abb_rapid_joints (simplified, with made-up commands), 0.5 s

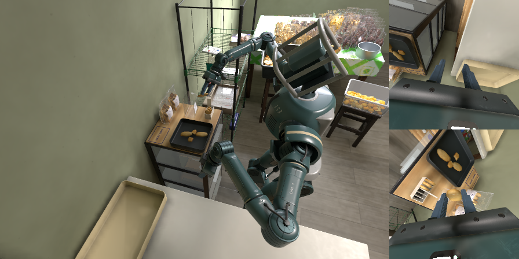R joints 116 63 -113 110 -69 46 -103, 497 -185 1074, 36 55 -76, 47 60 65, 33. L joints 112 83 -102 134 -99 79 -132, 393 304 1048, 41 -4 -91, 9 100 0, 42. Torso joints 411. Base. Camera 237 780 1874, 23 -63 -74, -96 -26 -8
T_ROB_R: MoveAbsJ [116.0,62.5,-113.4,110.2,-68.5,46.3,-102.8], v10, fine, tool0;
T_ROB_R: g_MoveTo 33.1;
T_ROB_L: MoveAbsJ [112.1,82.6,-101.6,134.0,-98.5,78.6,-132.5], v10, fine, tool0;
T_ROB_L: g_MoveTo 41.7;
Set_torso [411.3];
Set_base [0.0,0.0,0.0];

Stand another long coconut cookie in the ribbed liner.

T_ROB_R: MoveAbsJ [112.0,65.5,-115.0,98.2,-41.4,58.4,-84.1], v100, fine, tool0;
T_ROB_R: g_MoveTo 31.3;
T_ROB_L: MoveAbsJ [112.1,82.5,-101.6,134.1,-98.6,78.7,-132.3], v10, fine, tool0;
